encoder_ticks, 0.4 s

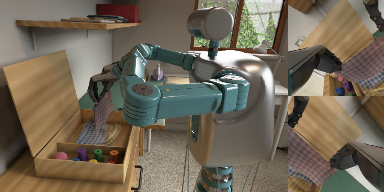R joints 108 34 -85 119 48 -89 83, 553 -95 234, 25 0 -97, 97 0 25, 0, tips 13 37 125, 24 46 124, 9 50 126. L joints 99 31 -75 118 43 -96 78, 553 89 234, 25 0 -97, -97 0 -25, 0, tips 16 -39 125, 25 -51 126, 8 -52 126. Torso joints 236. Base. Camera 333 896 532, 4 -95 -32, -100 -5 4
3277,2432,1077,3398,2592,1030,2997,0,13,37,125,24,46,124,9,50,126,3175,2402,1192,3388,2539,959,2933,0,16,-39,125,25,-51,126,8,-52,126,236,0,0,2048

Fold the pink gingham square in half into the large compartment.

3247,2415,1058,3300,2555,1098,2956,0,17,58,118,21,39,121,6,40,121,3147,2386,1176,3289,2497,1044,2885,0,17,-59,118,21,-40,122,6,-42,121,236,0,0,2048
